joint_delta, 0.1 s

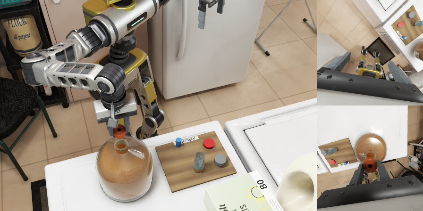R joints 141 64 -123 80 -71 107 -132, 422 -438 291, 0 0 -100, -57 -82 -1, 37. L joints 150 17 -119 79 -35 98 -130, 395 83 393, 0 0 -100, 0 -100 0, 110. Torso joints 463. Camera 903 -835 1085, -42 51 -75, 78 63 -1

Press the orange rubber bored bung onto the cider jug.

R499504499504497497500495
